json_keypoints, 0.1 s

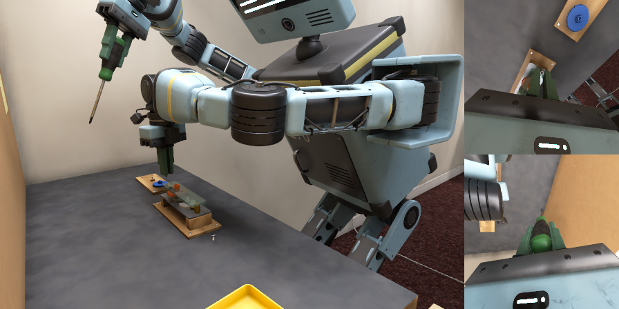R 614 -83 376, 40 12 -91, 69 61 39, 29. L 513 -83 97, -1 0 -100, -90 -44 1, 8. Base. Camera 658 641 322, -41 -88 -25, -91 42 -2
{"right": {"points": [565.4, -97.7, 484.9, 597.1, -97.8, 366.6, 630.7, -67.9, 385.6]}, "left": {"points": [513.9, -82.9, 217.2, 500.6, -88.9, 97.3, 525.6, -76.7, 97.1]}, "base": [0.0, 0.0, 0.000]}

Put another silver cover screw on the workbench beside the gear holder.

{"right": {"points": [565.5, -98.8, 485.1, 606.9, -90.2, 372.4, 621.1, -77.6, 380.4]}, "left": {"points": [519.7, -114.2, 200.9, 510.1, -117.1, 80.9, 529.0, -110.7, 80.9]}, "base": [-0.1, -0.1, 0.000]}
